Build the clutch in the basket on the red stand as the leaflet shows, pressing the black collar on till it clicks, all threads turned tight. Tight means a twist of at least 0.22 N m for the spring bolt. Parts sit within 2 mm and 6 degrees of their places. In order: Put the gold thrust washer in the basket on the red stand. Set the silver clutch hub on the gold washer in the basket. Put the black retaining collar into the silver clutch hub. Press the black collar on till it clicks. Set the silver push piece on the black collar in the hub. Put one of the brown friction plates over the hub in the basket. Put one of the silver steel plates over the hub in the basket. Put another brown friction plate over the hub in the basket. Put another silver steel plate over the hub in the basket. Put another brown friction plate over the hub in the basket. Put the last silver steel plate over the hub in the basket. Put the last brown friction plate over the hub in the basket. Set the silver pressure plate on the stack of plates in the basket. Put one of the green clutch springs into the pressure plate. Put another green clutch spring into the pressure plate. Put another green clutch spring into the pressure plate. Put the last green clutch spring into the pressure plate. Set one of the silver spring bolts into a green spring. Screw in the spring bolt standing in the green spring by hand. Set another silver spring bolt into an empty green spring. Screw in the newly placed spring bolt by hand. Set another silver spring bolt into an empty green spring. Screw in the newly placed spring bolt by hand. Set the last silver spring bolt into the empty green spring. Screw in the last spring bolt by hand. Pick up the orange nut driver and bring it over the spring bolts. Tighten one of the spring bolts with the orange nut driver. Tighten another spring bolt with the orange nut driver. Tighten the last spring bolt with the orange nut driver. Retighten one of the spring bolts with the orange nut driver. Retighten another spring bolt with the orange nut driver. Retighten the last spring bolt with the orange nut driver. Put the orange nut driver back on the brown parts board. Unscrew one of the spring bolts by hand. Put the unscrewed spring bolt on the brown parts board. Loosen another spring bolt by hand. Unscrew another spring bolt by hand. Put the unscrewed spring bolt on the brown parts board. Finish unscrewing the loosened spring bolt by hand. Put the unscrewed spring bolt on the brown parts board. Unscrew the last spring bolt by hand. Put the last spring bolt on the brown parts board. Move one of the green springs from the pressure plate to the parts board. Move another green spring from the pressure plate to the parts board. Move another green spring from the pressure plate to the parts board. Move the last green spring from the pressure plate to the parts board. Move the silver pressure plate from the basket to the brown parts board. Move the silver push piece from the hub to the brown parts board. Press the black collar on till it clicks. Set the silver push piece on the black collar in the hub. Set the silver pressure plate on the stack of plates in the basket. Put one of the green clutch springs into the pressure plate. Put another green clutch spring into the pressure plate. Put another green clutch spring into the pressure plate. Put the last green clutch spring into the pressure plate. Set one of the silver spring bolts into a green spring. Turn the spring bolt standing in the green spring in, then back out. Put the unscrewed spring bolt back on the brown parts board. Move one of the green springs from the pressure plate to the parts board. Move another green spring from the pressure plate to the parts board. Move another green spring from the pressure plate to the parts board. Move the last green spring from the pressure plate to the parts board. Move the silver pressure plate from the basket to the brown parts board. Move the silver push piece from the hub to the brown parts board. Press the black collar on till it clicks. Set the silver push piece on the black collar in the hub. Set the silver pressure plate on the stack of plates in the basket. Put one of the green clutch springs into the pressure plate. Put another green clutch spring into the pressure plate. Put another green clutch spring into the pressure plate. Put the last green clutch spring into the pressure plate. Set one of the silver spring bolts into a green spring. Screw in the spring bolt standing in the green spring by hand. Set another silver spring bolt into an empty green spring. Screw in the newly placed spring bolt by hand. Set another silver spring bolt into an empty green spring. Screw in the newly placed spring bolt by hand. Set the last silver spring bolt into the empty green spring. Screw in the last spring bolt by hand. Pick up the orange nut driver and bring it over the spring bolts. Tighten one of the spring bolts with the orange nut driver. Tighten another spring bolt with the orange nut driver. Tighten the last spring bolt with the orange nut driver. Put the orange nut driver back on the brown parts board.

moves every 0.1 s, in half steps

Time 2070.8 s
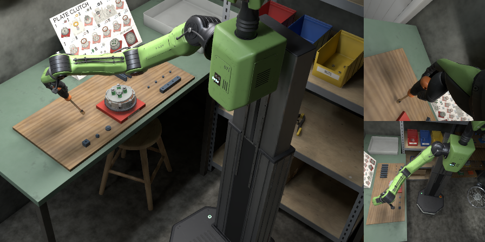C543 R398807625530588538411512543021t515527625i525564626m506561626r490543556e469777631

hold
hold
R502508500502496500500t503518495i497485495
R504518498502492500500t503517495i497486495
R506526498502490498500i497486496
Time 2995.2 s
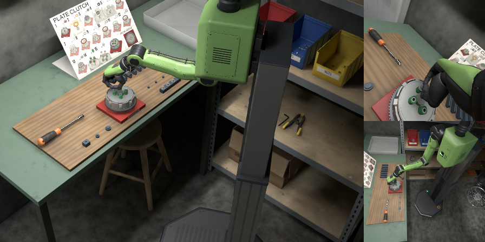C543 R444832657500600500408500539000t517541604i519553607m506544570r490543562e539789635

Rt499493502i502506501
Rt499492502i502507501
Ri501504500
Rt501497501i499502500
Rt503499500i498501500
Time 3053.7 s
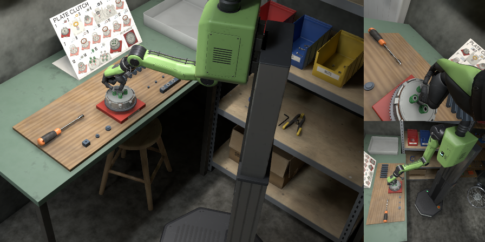C543 R445833657500600500408500539000t517535606i520556608m507544576r490541568e539789634

Ri502492497
Rt498509497
Rt499509497
Ri500492496
Rt497502499i503498499
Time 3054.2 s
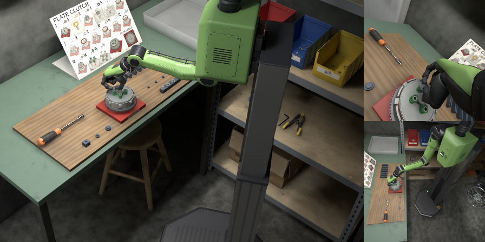C543 R444833657500600500408500539000t512537607i524554608m507544576r490541568e539789634

Rt496499499i504501499
Rt496498500i504503500
Rt499497500i501504500
Rt504497500i497504500
Rt508497500i492504500
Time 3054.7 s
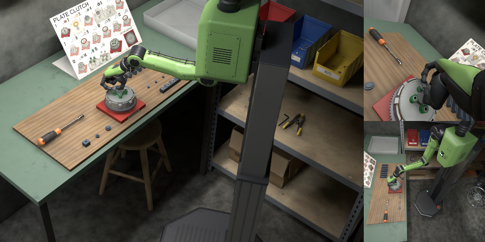C543 R445833657500600500408500539002t511534606i525559608m507544576r490541568e539789634

Rt510498500i492503500
Rt507500499i495500499
Rt503503499i499495499
Rt501507498i501491498
Rt500508498i501491498
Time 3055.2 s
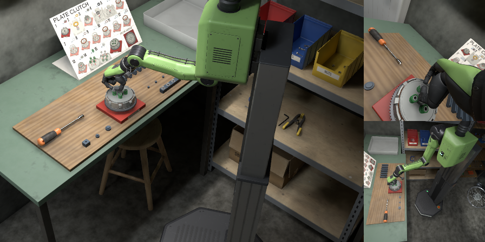C543 R445833657500600500408500539001t519535606i519556607m507544576r490541568e539789634

Rt499507498
Rt498507497i501493497
Rt498507497
Rt497507496i502492496
Rt497508496
Ri503492496
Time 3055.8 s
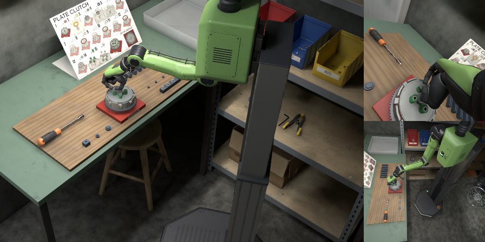C543 R445833657500600500408500539000t515535606i520556608m507544576r490541568e539789634

Rt499509497
Rt500509497i501492496
hold
Rt496500500i501501500
Rt495498499i502503500
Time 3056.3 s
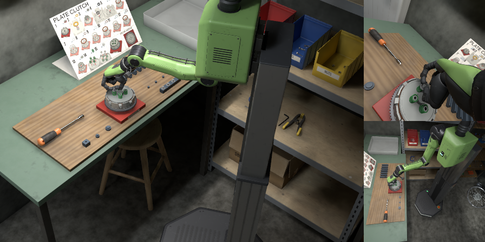C543 R445833657500600500408500539000t511537606i526553607m507544576r490541568e539789634

Rt497497499i502504500
Rt502497499i499505500
Rt507497500i494505500
Rt509497500i491504500
Rt507499500i493501500
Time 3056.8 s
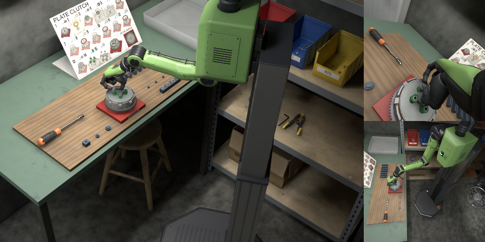C543 R445833657500600500408500539004t514533605i522561608m507544576r490541568e539789634

Rt504502499i497496499
Rt502505499i500492498
Rt501508498i501490497
Rt499507498
hold
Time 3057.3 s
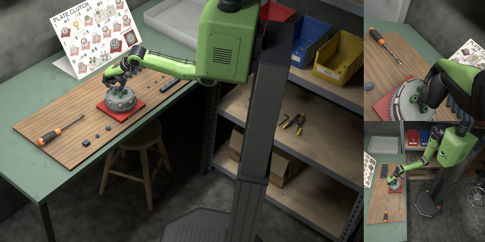C543 R445833657500600500408500539001t518534606i519556608m507544576r490541568e539789634

Ri502493497
Rt498507497
Rt497508497
Ri502492497
Rt498509497
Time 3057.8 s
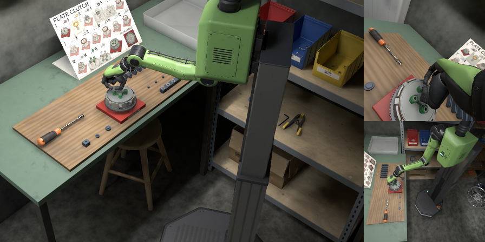C543 R444833656500600500408500539000t514536606i521556608m507544576r490541568e539789634

Ri501492497
Rt500509497i500492496
Rt496501499i502499499
Rt495499499i503502499
Rt496498499i503504500
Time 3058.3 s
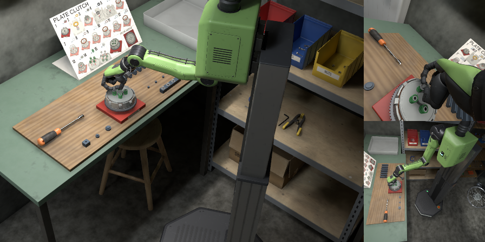C543 R445833657500600500408500539000t510537606i526554607m507544576r490541568e539789634

Rt500497500i501505501
Rt505497500i496505500
Rt509497500i492504500
Rt509498500i492502500
Rt505500500i495498500
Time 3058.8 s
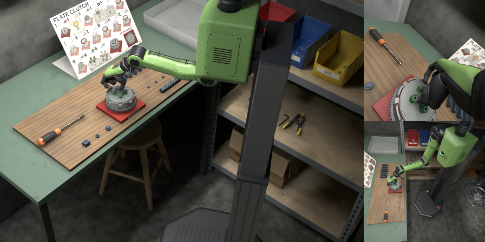C543 R445833657500600500408500539005t516533606i520561608m507544576r490541568e539789634

Rt502504499i499494499
Rt501508498i501491497
Rt499508498i501491497
hold
hold
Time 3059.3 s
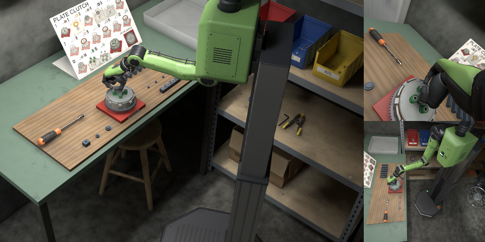C543 R445833657500600500408500539000t518535606i518556608m507544576r490541568e539789634

Rt498507496i502493496
Rt498508496
Rt498508496i503492496
Rt498508497
Rt498509497
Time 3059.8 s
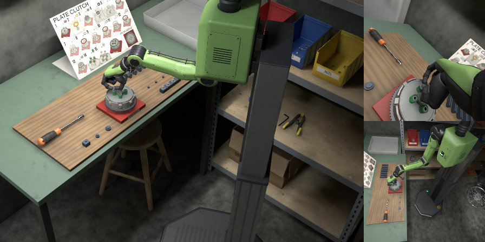C543 R445833657500600500408500539000t514536606i523556608m507544576r490541568e539789634

Ri500492496
Rt501507497i500493497
Rt499504498i501496498
Rt496500499i502501499
Rt494498499i503503500
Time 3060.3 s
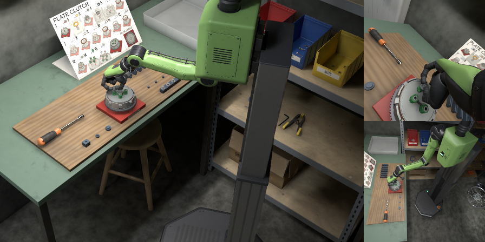C543 R445833657500600500408500539000t510537606i526554607m507544576r490541568e539789634

Rt497497499i501505500
Rt503497500i498505501
Rt507497500i493504500
Rt508498500i492503500
Rt499500500i501500500
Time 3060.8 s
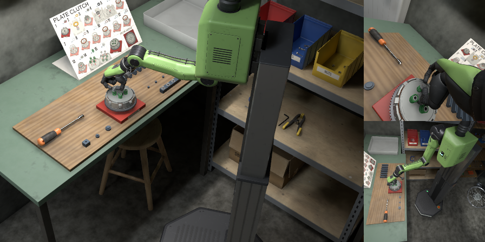C543 R445833657500600500408500539005t515533605i520561608m507544576r490541568e539789634

Rt500499501i500501500m500500499r500499499
Rt502499501i497502500m499499498r500499498
Rt504500501i495501500
Rt503500500
hold
hold
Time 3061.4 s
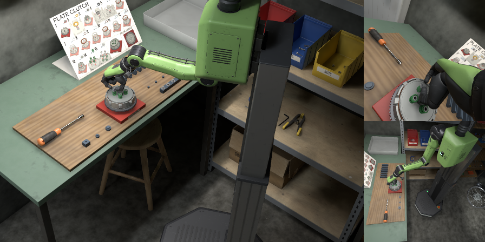C543 R445833657500600500408500539005t517532606i518562608m506543574r490540566e539789634

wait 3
R500500502
hold
hold
R500498500
hold
Rt500504500i500496500
Rt500505500i500495500
Ri501495500
